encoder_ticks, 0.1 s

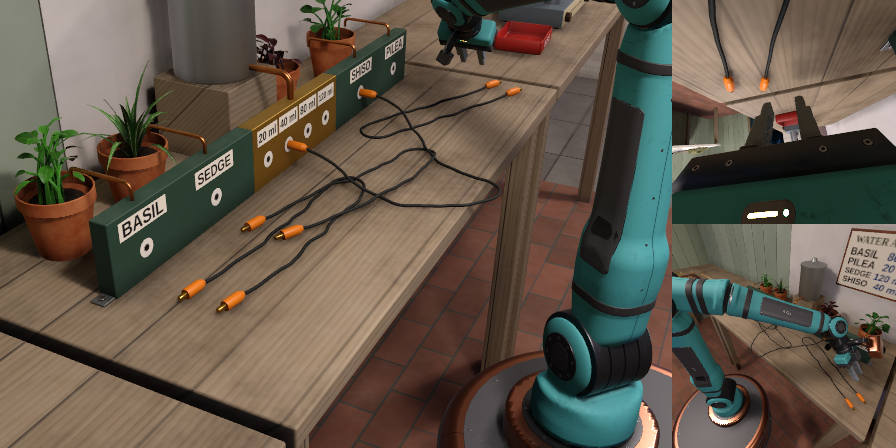R joints 41 -4 115 -44 45 72, 468 -507 82, 3 -69 -72, 100 4 1, 30. Camera -23 1138 627, 39 -78 -49, -89 -45 1
2519,2001,3353,1542,2563,2868,30

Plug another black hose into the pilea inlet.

2537,2055,3304,1493,2677,3022,30
